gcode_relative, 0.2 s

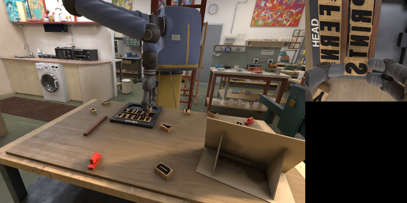R 619 -366 953, -1 -1 -100, -89 46 0, 39, tips 0 -32 159, 15 30 160, -15 30 160. Base. Camera 1319 -522 1266, -90 23 -36, 23 97 3

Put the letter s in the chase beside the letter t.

G91 G1 X3.8 Y11.2 Z-6.3 A0.1 B0.0 C-0.7 S24.2
